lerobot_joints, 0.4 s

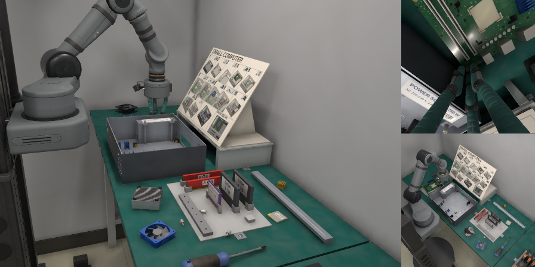R joints -76 63 36 114 -8 35 4, 433 232 28, 0 1 -100, 1 100 1, 16. Torso joints 717. Base. Camera 104 -1002 491, 37 86 -35, 93 -37 5
{"j1.pos": -76.4, "j2.pos": 63.3, "j3.pos": 35.9, "j4.pos": 113.8, "j5.pos": -8.4, "j6.pos": 35.1, "j7.pos": 3.8, "grip.pos": 12, "t1.pos": 717.1, "forward.pos": 0.0, "left.pos": 0.0, "turn_left.pos": 0.0}

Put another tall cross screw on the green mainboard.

{"j1.pos": -74.8, "j2.pos": 61.5, "j3.pos": 29.3, "j4.pos": 113.8, "j5.pos": -10.3, "j6.pos": 42.4, "j7.pos": 1.2, "grip.pos": 12, "t1.pos": 717.1, "forward.pos": 0.0, "left.pos": 0.0, "turn_left.pos": 0.0}
